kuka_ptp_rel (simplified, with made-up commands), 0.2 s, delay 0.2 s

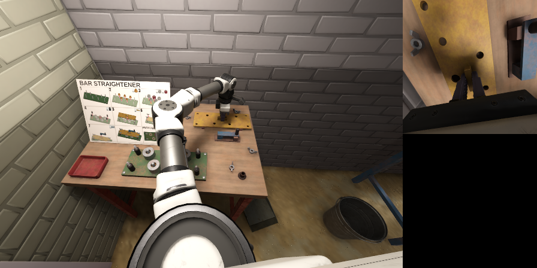R joints -13 89 98 64 87 82 50, 851 -211 38, 0 0 -100, -98 19 0, 12. Torso joints 641. Base. Camera 248 -10 628, 64 -9 -76, -13 -99 0

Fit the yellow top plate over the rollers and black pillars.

PTP_REL {A1 -3.27, A2 3.72, A3 -2.33, A4 5.80, A5 -2.41, A6 2.98, A7 -2.49}
GRIP(0.2)
